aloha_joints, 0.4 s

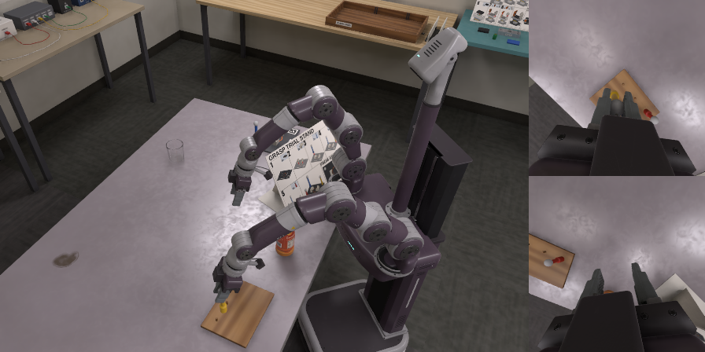R joints 1 13 15 101 -2 36 8, 491 -205 238, 25 -3 -97, -13 -99 0, 50. L joints -3 49 -14 86 -1 37 1, 631 157 209, 36 -1 -93, -5 -100 0, 23. Torso joints 645. Base. Camera 723 888 1341, -22 -71 -67, -96 29 1
[-0.059, 0.859, -0.238, 1.501, -0.011, 0.652, 0.015, 0.24, 0.026, 0.225, 0.256, 1.765, -0.039, 0.637, 0.136, 0.53, 0.645, 0.000, 0.000, 0.000]

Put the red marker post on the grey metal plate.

[-0.059, 0.858, -0.238, 1.502, -0.010, 0.652, 0.014, 0.00, -0.185, 0.319, 0.300, 1.718, -0.039, 0.514, 0.157, 0.53, 0.645, 0.000, 0.000, 0.000]
